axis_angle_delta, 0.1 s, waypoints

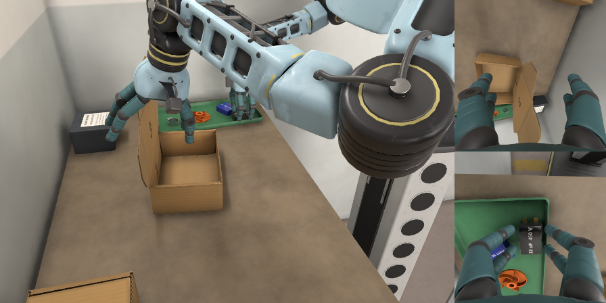R 264 -323 31, 0 0 -100, -17 98 0, 45, tips 19 -31 131, 19 30 131, -19 30 131, -19 -30 131. L 482 150 250, 30 -17 -94, 93 26 25, 112, tips 19 66 131, 19 -66 131, -19 -66 131, -19 66 131. Base. Camera 393 693 554, -7 -83 -55, -100 8 -1

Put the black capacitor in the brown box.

right position: 0.0 0.0 0.0; rotation: -0.17 -0.81 -0.56 0.2; gripper: 3.5; thumb: 0.0 0.5 0.0; index: 0.0 -0.5 0.0; middle: 0.0 -0.6 0.0; ring: 0.0 0.6 0.0
left position: 0.0 0.0 0.0; rotation: -0.15 0.53 0.84 0.6; thumb: 0.0 0.0 0.0; index: 0.0 0.0 0.0; middle: 0.0 0.0 0.0; ring: 0.0 0.0 0.0
base: 0.0 0.0 0.0
